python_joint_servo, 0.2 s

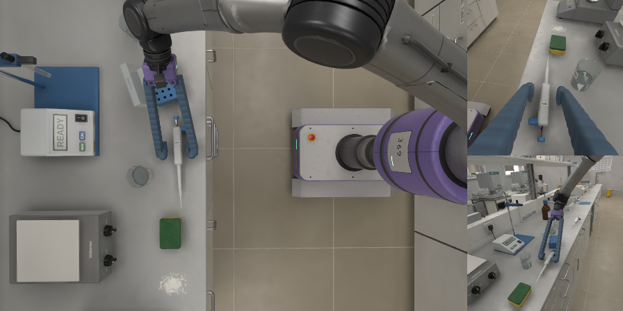R joints 20 62 75 43 69 42, 822 -8 37, -3 69 -72, 100 4 0, 62. Torso joints 278. Camera 670 3 1028, -2 1 -100, -100 0 2
arm.servo_j([0.350, 1.089, 1.302, 0.754, 1.212, 0.739])
arm.gripper.move(0.062)
torso.move(0.278)

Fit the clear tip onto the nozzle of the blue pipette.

arm.servo_j([0.349, 1.084, 1.304, 0.752, 1.214, 0.743])
